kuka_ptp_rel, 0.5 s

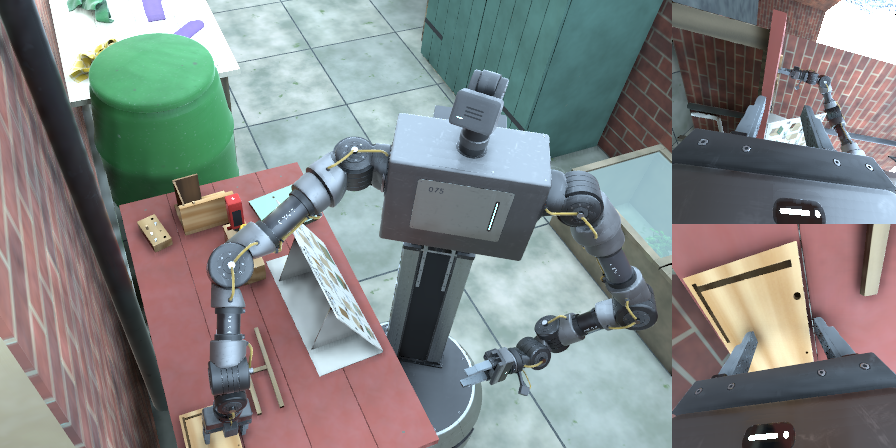R joints 75 41 -113 62 -55 -4 -96, 566 -471 21, 7 -12 -99, -50 85 -14, 80. L joints 9 43 -94 93 41 29 -59, 288 116 21, 53 -85 0, 0 0 100, 50. Torso joints 837. Base. Camera 1172 -139 1576, -65 -9 -75, -18 98 4

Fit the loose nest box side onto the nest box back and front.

R: PTP_REL {A1 -0.20, A2 -11.46, A3 -0.16, A4 -12.32, A5 -2.44, A6 3.81, A7 0.59}
R: GRIP(79.4)
L: PTP_REL {A1 -0.09, A2 0.05, A3 -0.02, A4 0.02, A5 0.10, A6 0.12, A7 -0.06}
